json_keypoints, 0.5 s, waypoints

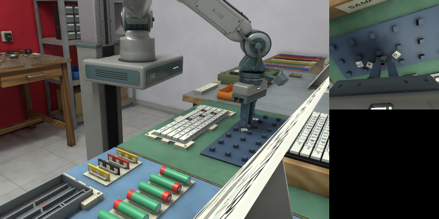R 565 -197 22, 0 1 -100, -29 -96 -1, 16. Base. Camera 712 -971 324, -45 83 -33, 88 48 1
{"arm": {"points": [565.1, -198.6, 141.9, 570.5, -180.4, 22.1, 560.1, -214.4, 21.7]}, "base": [0.0, 0.0, 0.000]}

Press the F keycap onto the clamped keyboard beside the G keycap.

{"arm": {"points": [560.8, -198.7, 159.2, 566.8, -181.6, 39.4, 555.2, -213.3, 39.1]}, "base": [-0.1, 0.0, 0.000]}
